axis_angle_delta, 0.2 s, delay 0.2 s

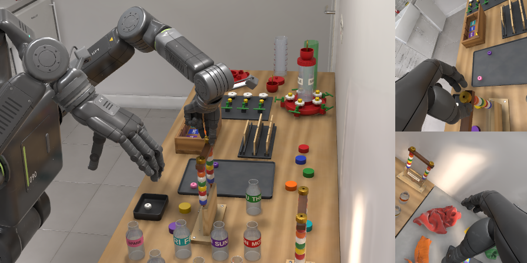R 436 -303 432, 0 0 -100, 100 0 0, 96, tips 15 -12 123, 21 106 124, 4 106 125, -13 107 122, -28 104 102. L 488 165 247, 0 0 -100, 50 -87 -1, 29, tips 15 -25 124, 24 -69 126, 6 -69 125, -10 -40 66, -22 -39 59. Base. Camera 745 -1081 914, -20 87 -46, 98 20 -5

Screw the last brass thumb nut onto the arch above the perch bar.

right position: 0.1 0.0 0.0; rotation: -0.33 0.94 -0.10 0.1
left position: 0.1 -0.2 0.0; rotation: -0.34 0.09 -0.94 0.2; gripper: 1.7; thumb: 0.0 -0.4 0.0; index: 0.0 0.9 -0.1; middle: 0.0 0.7 0.0; ring: 0.0 0.0 0.0; little: 0.1 0.0 0.0
base: 0.0 0.0 0.0
